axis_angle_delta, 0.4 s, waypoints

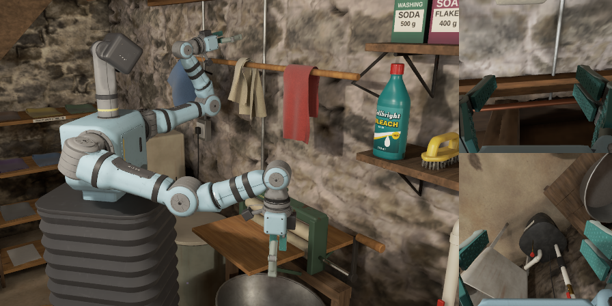R 552 -212 1097, 0 0 -100, 0 100 0, 120. L 284 543 1629, 61 77 18, -78 62 0, 104. Camera 638 -1181 1662, -20 94 -28, 98 20 0

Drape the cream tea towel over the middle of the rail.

right position: 0.0 0.0 0.0
left position: -3.7 -5.1 0.2; rotation: 0.80 -0.57 0.20 13.7; gripper: 12.0
